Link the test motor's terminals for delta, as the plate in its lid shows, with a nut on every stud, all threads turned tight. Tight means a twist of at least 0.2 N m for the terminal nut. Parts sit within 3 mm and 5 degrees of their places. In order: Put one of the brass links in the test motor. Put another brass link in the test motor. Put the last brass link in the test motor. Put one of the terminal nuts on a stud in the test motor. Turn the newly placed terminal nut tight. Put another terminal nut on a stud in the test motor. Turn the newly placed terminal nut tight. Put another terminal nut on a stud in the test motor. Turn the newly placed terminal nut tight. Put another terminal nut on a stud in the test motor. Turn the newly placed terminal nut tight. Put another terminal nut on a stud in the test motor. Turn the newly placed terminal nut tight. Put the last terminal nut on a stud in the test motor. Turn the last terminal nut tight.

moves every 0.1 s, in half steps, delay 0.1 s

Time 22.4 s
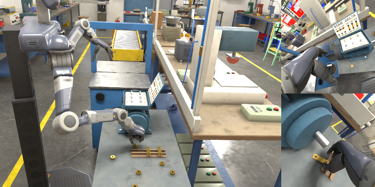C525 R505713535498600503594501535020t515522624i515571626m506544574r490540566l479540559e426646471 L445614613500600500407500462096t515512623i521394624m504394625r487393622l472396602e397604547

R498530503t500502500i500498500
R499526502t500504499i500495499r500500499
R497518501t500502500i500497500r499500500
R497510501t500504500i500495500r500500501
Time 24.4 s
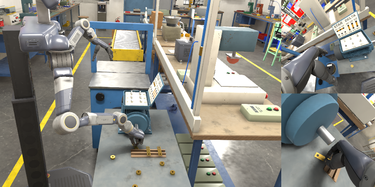C525 R505717535498600503594501535000t516539623i517552624m506544569r490540562l479540556e426647472 L445614613500600500407500462096t515512623i521394624m504394625r487393622l472396602e397604547

R498474499t499499502i499501502m500500506r500500505l500499505e502492492
Rl500499505e502496497
Rt499501501i500499501
Rt500505500i501497500
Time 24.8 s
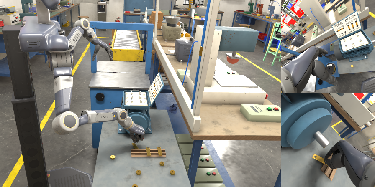C525 R505711535498600503594501535000t515538624i516554625m506544573r490540564l479539558e426645470 L445614613500600500407500462096t515512623i521394624m504394625r487393622l472396602e397604547

Rt500503499i500497499
Rt501507498i501492498m500500498r500501498l501500498
Rt501507498m500500497r500500497
Rt501505499i501496499r500500498
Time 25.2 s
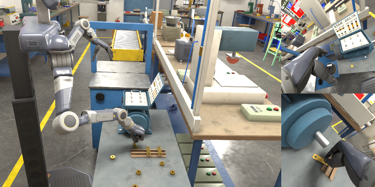C525 R505712535498600503594501535000t515540624i517552626m506544574r490540565l479539559e426645470 L445614613500600500407500462096t515512623i521394624m504394625r487393622l472396602e397604547

Rt500496501i499507502r500500499
Rt499478503i498521503m500500501
Rt498463502i497542501m500500502r500500501
Rt501457499i500543498m500500503r500500502l500500501
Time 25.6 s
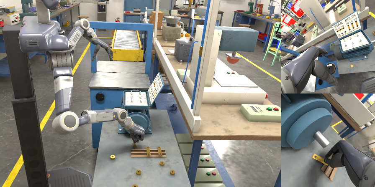C525 R505712535498600503594501535001t515535626i516559627m506544572r490540563l479539557e426645470 L445614613500600500407500462096t515512623i521394624m504394625r487393622l472396602e397604547

Rt501469496i500529496l500500502
Rt501481496i501516496r500500502
hold
hold
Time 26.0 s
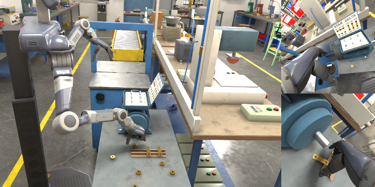C525 R505712535498600503594501535066t515492624i515602625m506544574r490540565l479539559e426645470 L445614613500600500407500462096t515512623i521394624m504394625r487393622l472396602e397604547

hold
Rt500509501i500495501
Rt500511501i500489501
Rt500513500i500488501
Rt500511496i500487494
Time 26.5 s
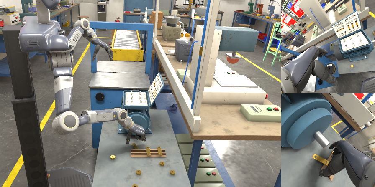C525 R505712535498600503594501535057t515498624i515597625m506544574r490540566l479539559e426645470 L445614613500600500407500462096t515512623i521394624m504394625r487393622l472396602e397604547

Rt500511490i500487487
Rt501512483i501487483
Rt501509486i501489488
Rt501511492i501490495
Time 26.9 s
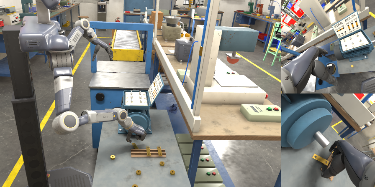C525 R505712535498600503594501535033t516513612i516579610m506544574r490540566l479539559e426645470 L445614613500600500407500462096t515512623i521394624m504394625r487393622l472396602e397604547

Rt499503499i500499500m500500499
Rt500501499i500499500m500499500
Rt500503499i500497500
hold
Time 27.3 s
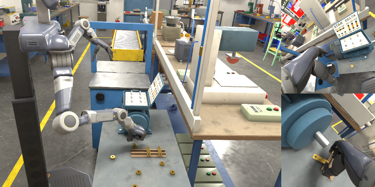C525 R505712535498600503594501535025t516519607i516574608m506543574r490540566l479539559e426645470 L445614613500600500407500462096t515512623i521394624m504394625r487393622l472396602e397604547

hold
Rt500502500
Rt501504499i501495498m500501499r500500499
Rt500499500i500499500m500501500r499500500
R497500501t500499500i500501500
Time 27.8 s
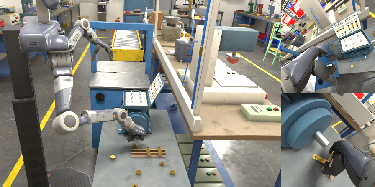C525 R505712535498600503594501535017t517523606i517569608m506543574r490540566l479539559e426645470 L445614613500600500407500462096t515512623i521394624m504394625r487393622l472396602e397604547

R497506501498500499500t500500501
R497512501497500498500i500501500
R497514501497500498500
R497514501497500498500r501500500
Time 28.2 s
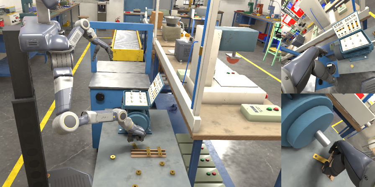C525 R505713535499600502594501535018t517524607i517570608m506544574r490540566l479539559e426646471 L445614613500600500407500462096t515512623i521394624m504394625r487393622l472396602e397604547

R497510501
R496506503498500499500
R497502501
hold
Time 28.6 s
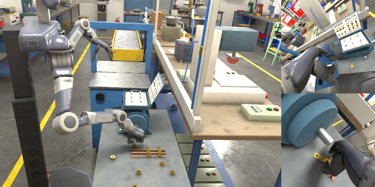C525 R505716535499600500594501535018t517524607i517570608m506544574r490540566l479539559e425647473 L445614613500600500407500462096t515512623i521394624m504394625r487393622l472396602e397604547

hold
R499516502
R499532502
R498534503
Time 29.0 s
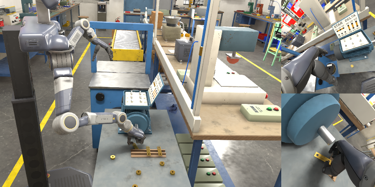C525 R505718535499600500594501535017t517524607i517570608m506544574r491540566l479539559e425647473 L445614613500600500407500462096t515512623i521394624m504394625r487393622l472396602e397604547

R498528503
R497522501
R497518501
R497512501
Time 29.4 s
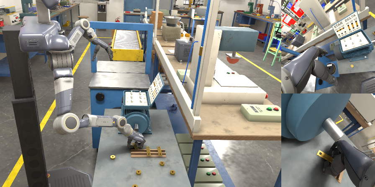C525 R505725535499600500594501535017t517524607i517570608m506544574r491540566l479539559e425649476 L445614613500600500407500462096t515512623i521394624m504394625r487393622l472396602e397604547

R497508501
hold
hold
Rt500504500i500497501
Rt501505500i501496501
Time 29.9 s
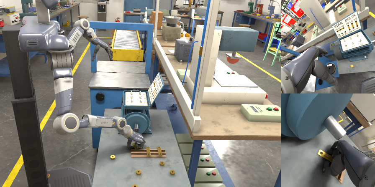C525 R505726535500600500594500535017t517524606i517569607m506544574r491540566l479539559e425650476 L445614613500600500407500462096t515512623i521394624m504394625r487393622l472396602e397604547

R498504499
Ri501496501
Ri500496501
Rt500502500i500496501
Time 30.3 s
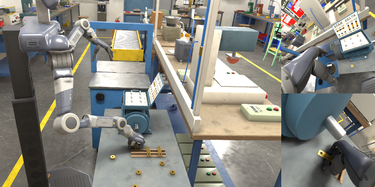C525 R505726535500600501594500535011t517528606i518565607m506544574r491540566l479539559e425650476 L445614613500600500407500462096t515512623i521394624m504394625r487393622l472396602e397604547

Rt500503500i500496500
Rt500503500i500496500
Rt500500499i500499500
Rt500502499i500497499m500500497r500500498l500500498
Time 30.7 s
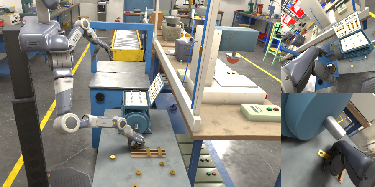C525 R505726536500600501594500535008t517530606i518562607m506544574r491540566l479539559e425650476 L445614613500600500407500462096t515512623i521394624m504394625r487393622l472396602e397604547

Rr500500497
R496504500t501503499m500500497l501500497
Ri501496499m500500497r500500497
Rt500503499m500500497r500500497l501501497
Rm500500497
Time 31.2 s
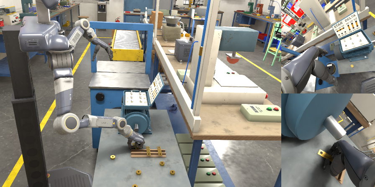C525 R505726536500600501594500535007t518531606i518562607m507544570r491540562l479539556e425650476 L445614613500600500407500462096t515512623i521394624m504394625r487393622l472396602e397604547

R496502500t500502499m500500497r499500497l500500498
R496496500m500500497r499501498l500501498
R496488500
R497482501
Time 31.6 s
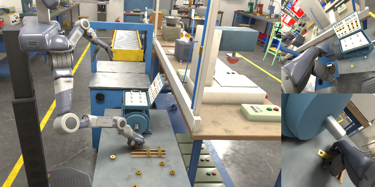C525 R505725535499600500594500535006t518532606i518562607m507544566r490541559l479541553e425650476 L445614613500600500407500462096t515512623i521394624m504394625r487393622l472396602e397604547

R497480501m500500498r500501499l500501499
R497478501
R497478501
R499472502
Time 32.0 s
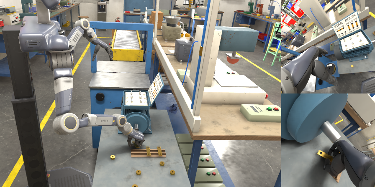C525 R505721535499600500594500535006t518532606i518562607m507544564r490541558l478541552e425649475 L445614613500600500407500462096t515512623i521394624m504394625r487393622l472396602e397604547

R500468500
R498478499
hold
hold
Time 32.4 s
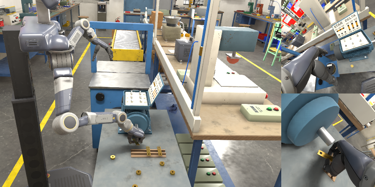C525 R505716535499600500594501535006t518532606i518562607m507544564r490541558l478542552e425648473 L445614613500600500407500462096t515512623i521394624m504394625r487393622l472396602e397604547

R499498502
R498498499500502500500
R501498487502510501500
R501498473506518501500
R504498461508524502500
R505498455508528502500
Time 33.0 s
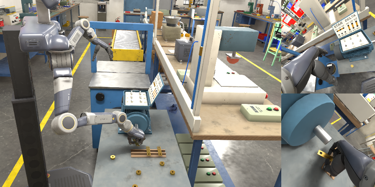C525 R505716532499600502596501528006t518532606i518562607m507544564r490541558l478542552e422648473 L445614613500600500407500462096t515512623i521394624m504394625r487393622l472396602e397604547

R505500455508528502500e475504500
R503502463508526502500e485496494
R503506474504518500500e496494491
R501510487503510499500e501496494
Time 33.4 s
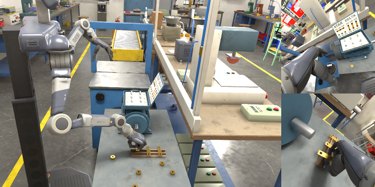C525 R507717523498600509600501508006t518532606i518562607m507544564r490541558l478542552e417649473 L445614613500600500407500462096t515512623i521394624m504394625r487393622l472396602e397604547

R498514495e503500499
R498516499e503502504
R499514502
R497508501
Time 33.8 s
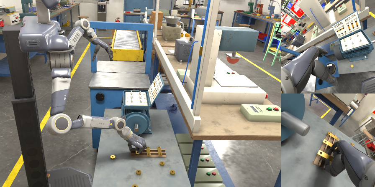C525 R507720521499599511600501504006t518532606i518562607m507544564r490541558l478542552e418649473 L445614613500600500407500462096t515512623i521394624m504394625r487393622l472396602e397604547

R497504501
Rt499501500i500497499r500501499
Rt500501500i500499500r500501500
Rt500499500i500501500r500499500
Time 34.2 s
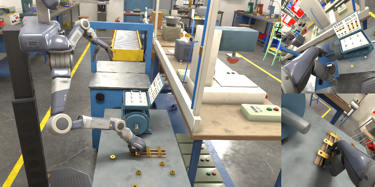C525 R507721521499599511600501504006t518532606i518562607m507544564r490542558l478542552e418649473 L445614613500600500407500462096t515512623i521394624m504394625r487393622l472396602e397604547

Rt500498500i500502500r500499500
Rt500496500i500504500
Rt500495501i500505500
Rt499494501i499506500m500499505r500500502l500499502
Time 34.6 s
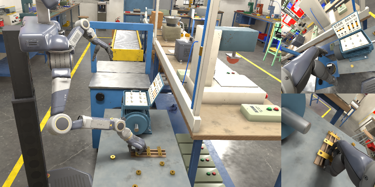C525 R507722521499599511600501504009t518530606i518564607m507544564r490541558l478542552e418649473 L445614613500600500407500462096t515512623i521394624m504394625r487393622l472396602e397604547

Rt499496500m500500506r500501504l501497503
Rm500500506r500499506l501497504
Rm500500505l501498503
Rm500500504r500499503l500500502
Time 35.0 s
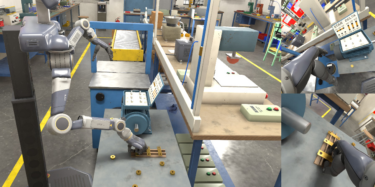C525 R507722521499599511600501504018t517524607i517570608m507544570r490541562l479539555e418649473 L445614613500600500407500462096t515512623i521394624m504394625r487393622l472396602e397604547

Rr500500502l500500502
Rr500500502
Rm500500501
Rl500501501
Rt500499500i500501500
R498488499l500501501
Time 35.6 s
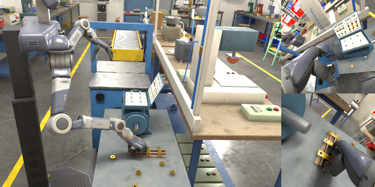C525 R507722521499599511600501504018t517524606i517570608m507544574r490540566l479538558e418649473 L445614613500600500407500462096t515512623i521394624m504394625r487393622l472396602e397604547

R498474499t500499500
R497462501496500500500e510484483
R496456503491500500500e520478477
R498452508487498499500e523482483
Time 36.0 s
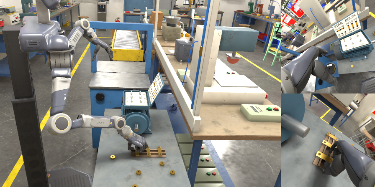C525 R507717521499600509600501504019t517523606i517571608m507544574r490540566l479539559e418647471 L445614613500600500407500462096t515512623i521394624m504394625r487393622l472396602e397604547

R498454512485494498500e521488491
R497470510
hold
hold
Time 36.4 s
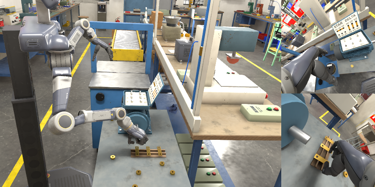C525 R507708522499600501600501506019t517523606i517571608m507544574r490540566l479539559e422644469 L445614613500600500407500462096t515512623i521394624m504394625r487393622l472396602e397604547

hold
Rt500499501i499502502
Rt501494508i498508510
Rt502483516i498521516
Rt499472515i499527513
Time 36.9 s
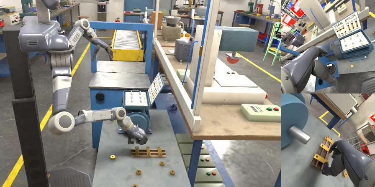C525 R507708522499600501600501506026t518519611i515577615m507544574r490540566l479539559e422644469 L445614613500600500407500462096t515512623i521394624m504394625r487393622l472396602e397604547

Rt499473508i500521506
Rt499482501
Rt498492499i500505499
hold
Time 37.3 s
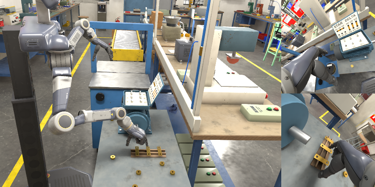C525 R507708522499600501600501506068t517490623i515603625m507544574r490540566l479539559e422644469 L445614613500600500407500462096t515512623i521394624m504394625r487393622l472396602e397604547

hold
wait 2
Rt500509502i500491502
Rt500517502i500482502
Rt500516501
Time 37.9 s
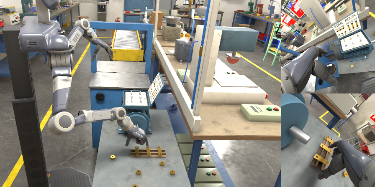C525 R507708522499600501600501506069t515489623i515603624m507544574r490540566l479539559e422644469 L445614613500600500407500462096t515512623i521394624m504394625r487393622l472396602e397604547

Rt500511500i500488500
Rt500509500i500490500
Rt500513500i500489500
Ri500489500
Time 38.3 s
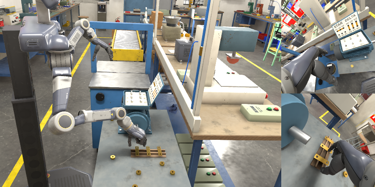C525 R507708522499600501600501506041t515507625i515584626m507544574r490540566l479539559e422644469 L445614613500600500407500462096t515512623i521394624m504394625r487393622l472396602e397604547

Rt500509500i500495500
Rt500507500i500495500
Rt500507499i501489498m500500499r500500499l500500499
Rt500501500i500497500m499500500r499500500l501500500
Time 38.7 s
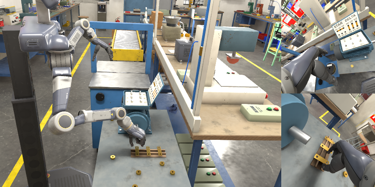C525 R507708522499600501600501506024t515519625i515574626m507544574r490540566l479539559e422644469 L445614613500600500407500462096t515512623i521394624m504394625r487393622l472396602e397604547

Rt501508498i501492498
Rt500499500i500504501m500500501r500500501l500500501
Rt500499500
hold
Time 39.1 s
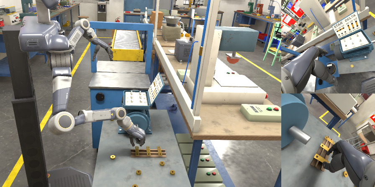C525 R507708522499600501600501506014t516526624i516567624m506543574r490540566l479539559e422644469 L445614613500600500407500462096t515512623i521394624m504394625r487393622l472396602e397604547

hold
R500512500
R500526500
R498532499
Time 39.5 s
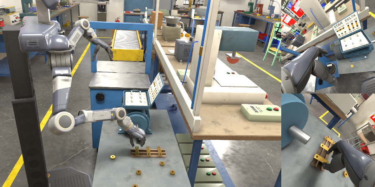C525 R507709522499600501600501506020t515523624i516571626m506543575r490540566l478539560e422645469 L445614613500600500407500462096t515512623i521394624m504394625r487393622l472396602e397604547

R498530499i500499500
R497526501t500505500i500494499m500500499r500500499l500500499
R496520503t500503500i500496500m499500500r500500499l501500500
R497512501t500505500i500495500r500501500
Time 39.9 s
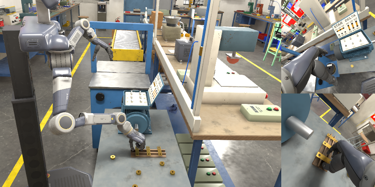C525 R507716522499600501600501506018t515523624i516570626m506543574r490540566l478539560e421647471 L445614613500600500407500462096t515512623i521394624m504394625r487393622l472396602e397604547

R497506501t500504500i500496500r500500501
Ri500495500
Rt500504500i500495500m501500500
Rt500504500i500495500
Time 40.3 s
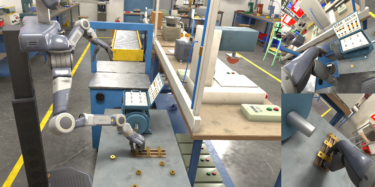C525 R507718522499600501600501506010t515529624i516564626m506543574r490540566l479539560e421647472 L445614613500600500407500462096t515512623i521394624m504394625r487393622l472396602e397604547

Rt500504500i500498500
Rt500503499i500495498r500500499l500500499
Rt500506498i501492497m500500497r500500497l500500497
hold
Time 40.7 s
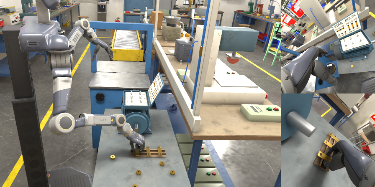C525 R507718522499600501600501506007t515530625i515562625m507543574r490540566l479539559e421647472 L445614613500600500407500462096t515512623i521394624m504394625r487393622l472396602e397604547

Rt500508498i501493498m500500497r500500497
Rt501508498m500500497r500500497l500500498
R499492502i501495499m500500497r500500497l500500498
R499484502m500500497r500500497l500501498
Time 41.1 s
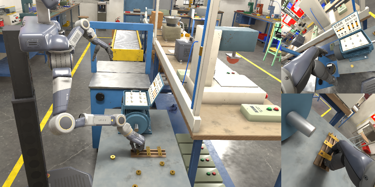C525 R507718522499600501600501506000t515536623i516555623m507544570r490540562l479539556e421647472 L445614613500600500407500462096t515512623i521394624m504394625r487393622l472396602e397604547

R497474501m500500497r500500497l500501498
R498466499m500500497r500501498l500501498
R498460499i500499500m500500497l500501498
R497462501t500501500m500501498r500501499
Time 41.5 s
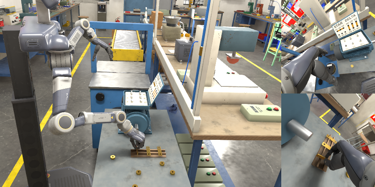C525 R507712522500600501600500506000t516537622i517553623m507544566r490540559l478541553e421646470 L445614613500600500407500462096t515512623i521394624m504394625r487393622l472396602e397604547

R497476501i500499500r499501499
Rt499497502i499503502m499500509r500499507l501498507
Rt499499502i499502502r500499508
Rt499501502i499500502
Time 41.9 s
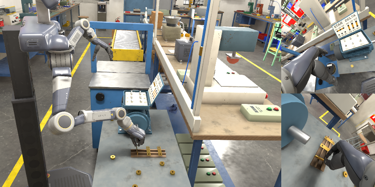C525 R507708522499600501600501506000t515536624i516555625m506544570r490540562l479540556e422645469 L445614613500600500407500462096t515512623i521394624m504394625r487393622l472396602e397604547

Rt500504500i501496500l500500502
Rt500506500i501495500
Rt500503499
Rt501506498i501493498m500500499r500500498l500500498
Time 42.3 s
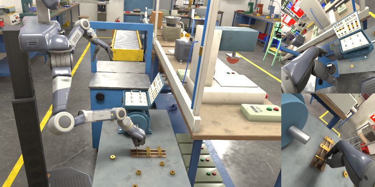C525 R507708522499600501600501506000t515540625i517552626m506544574r490540566l479539560e422645469 L445614613500600500407500462096t515512623i521394624m504394625r487393622l472396602e397604547

Rt501508497i501491497m500500497r500500497l500500497
Rt500505499i500495499
Rm500500497r500500497l500500497
Rm501500497l500501498
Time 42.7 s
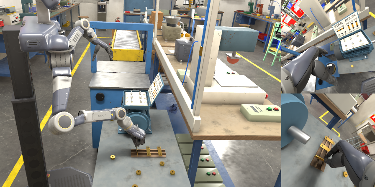C525 R507708522499600501600501506000t515540624i517551626m506544571r490540563l479539557e422645469 L445614613500600500407500462096t515512623i521394624m504394625r487393622l472396602e397604547

Rr500501498
Rt500504499i500499500m500499500r500501500
Rm500500502r500500501l500500502
Rt501506498i501497499r500500502
